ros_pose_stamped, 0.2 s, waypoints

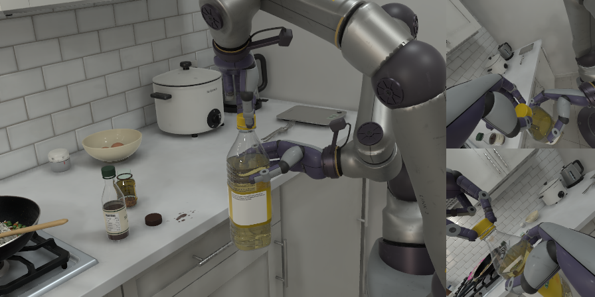R 383 3 1104, 90 39 -21, 40 -92 1, 70, tips 17 7 137, 26 93 138, 5 94 138, -16 94 134. L 380 6 1214, 0 0 -100, -9 100 0, 27, tips 21 -31 136, 25 -74 137, 5 -74 137, -11 -28 70. Camera 286 935 1505, 14 -92 -35, -99 -13 -7
right_pose: {position: {x: 0.3825, y: 0.0030, z: 1.1036}, orientation: {x: -0.761, y: -0.160, z: -0.616, w: 0.124}}
right_gripper: {position: 0.0703}
right_thumb: {thumb_x: 0.0167, thumb_y: 0.0066, thumb_z: 0.1370}
right_index: {index_x: 0.0263, index_y: 0.0929, index_z: 0.1381}
right_middle: {middle_x: 0.0055, middle_y: 0.0940, middle_z: 0.1376}
right_ring: {ring_x: -0.0157, ring_y: 0.0941, ring_z: 0.1340}
left_pose: {position: {x: 0.3798, y: 0.0064, z: 1.2143}, orientation: {x: 0.044, y: -0.999, z: 0.001, w: 0.002}}
left_gripper: {position: 0.0266}
left_thumb: {thumb_x: 0.0213, thumb_y: -0.0307, thumb_z: 0.1363}
left_index: {index_x: 0.0245, index_y: -0.0739, index_z: 0.1374}
left_middle: {middle_x: 0.0055, middle_y: -0.0738, middle_z: 0.1373}
left_ring: {ring_x: -0.0110, ring_y: -0.0279, ring_z: 0.0704}

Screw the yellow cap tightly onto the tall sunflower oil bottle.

right_pose: {position: {x: 0.3822, y: 0.0032, z: 1.1045}, orientation: {x: -0.759, y: -0.165, z: -0.615, w: 0.132}}
right_gripper: {position: 0.0554}
right_thumb: {thumb_x: 0.0201, thumb_y: 0.0428, thumb_z: 0.1320}
right_index: {index_x: 0.0273, index_y: 0.0749, index_z: 0.1363}
right_middle: {middle_x: 0.0055, middle_y: 0.0824, middle_z: 0.1356}
right_ring: {ring_x: -0.0177, ring_y: 0.0895, ring_z: 0.1340}
left_pose: {position: {x: 0.3792, y: 0.0063, z: 1.2153}, orientation: {x: 0.035, y: -0.999, z: 0.001, w: 0.003}}
left_gripper: {position: 0.0134}
left_thumb: {thumb_x: 0.0213, thumb_y: -0.0297, thumb_z: 0.1363}
left_index: {index_x: 0.0245, index_y: -0.0749, index_z: 0.1374}
left_middle: {middle_x: 0.0055, middle_y: -0.0747, middle_z: 0.1373}
left_ring: {ring_x: -0.0109, ring_y: -0.0279, ring_z: 0.0702}
